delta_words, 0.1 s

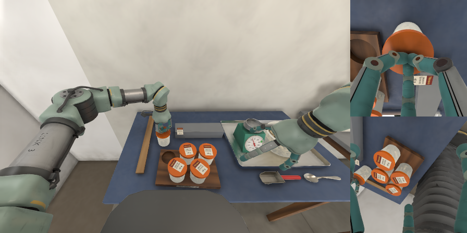R 290 346 230, -22 95 21, -13 19 -97, 142, tips 0 -83 146, 71 41 147, -71 41 146. L -69 481 453, 1 100 1, -50 -1 87, 0, tips 0 5 144, 7 -4 144, -6 -4 144. Base. Head 0 40. Camera 1369, 0 64 76, 100 0 0

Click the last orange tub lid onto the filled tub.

R away 1 tipaway 0t500500500i500500500m500500500 L left 1 down 19 near 1 tipaway 0t500498499i496502498m504503498 B500500500 E500500
